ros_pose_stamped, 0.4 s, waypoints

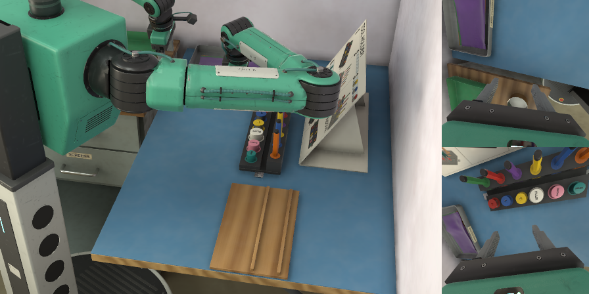R 523 -204 151, 20 10 -98, -87 -45 -22, 73. L 515 72 166, 20 10 -98, -87 -44 -22, 74. Base. Camera -767 -1157 1158, 62 49 -60, 62 -78 0
right_pose: {position: {x: 0.5231, y: -0.2036, z: 0.1507}, orientation: {x: -0.848, y: 0.518, z: -0.058, w: 0.094}}
right_gripper: {position: 0.0734}
left_pose: {position: {x: 0.5153, y: 0.0719, z: 0.1658}, orientation: {x: -0.848, y: 0.519, z: -0.060, w: 0.094}}
left_gripper: {position: 0.0741}
base: {forward: 0.0000, left: 0.0000, turn_left: 0.000}

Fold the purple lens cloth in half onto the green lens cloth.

right_pose: {position: {x: 0.4520, y: -0.2325, z: 0.1597}, orientation: {x: -0.851, y: 0.520, z: -0.035, w: 0.061}}
right_gripper: {position: 0.0794}
left_pose: {position: {x: 0.4699, y: 0.0684, z: 0.1797}, orientation: {x: -0.850, y: 0.521, z: -0.041, w: 0.063}}
left_gripper: {position: 0.0791}
